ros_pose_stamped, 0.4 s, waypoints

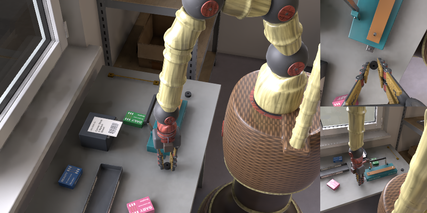R 389 171 779, 0 0 -100, -95 -31 0, 25. Camera 233 1126 2098, 13 -68 -72, -99 -17 -1
pose: {position: {x: 0.3891, y: 0.1706, z: 0.7792}, orientation: {x: 0.809, y: -0.588, z: -0.001, w: 0.003}}
gripper: {position: 0.0253}

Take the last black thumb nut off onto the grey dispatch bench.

pose: {position: {x: 0.3892, y: 0.1704, z: 0.7749}, orientation: {x: 0.807, y: -0.591, z: 0.000, w: 0.001}}
gripper: {position: 0.0214}
